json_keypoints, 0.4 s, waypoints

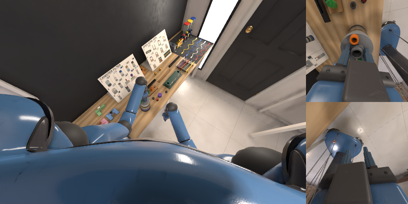R 386 -80 102, 0 0 -100, 54 -84 0, 40. L 514 140 177, 0 0 -100, -78 -62 0, 43. Base. Camera 94 8 947, 46 6 -89, 13 -99 0
{"right": {"points": [386.0, -79.7, 222.0, 369.5, -54.7, 102.1, 402.0, -104.7, 102.0]}, "left": {"points": [514.3, 140.5, 297.0, 489.5, 120.8, 177.0, 538.6, 159.8, 176.9]}, "base": [0.0, 0.0, 0.000]}

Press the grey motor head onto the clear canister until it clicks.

{"right": {"points": [385.6, -79.7, 222.1, 369.2, -54.7, 102.1, 401.6, -104.7, 102.0]}, "left": {"points": [514.2, 140.5, 296.6, 484.3, 116.9, 176.7, 543.7, 163.8, 176.6]}, "base": [0.1, 0.0, 0.000]}
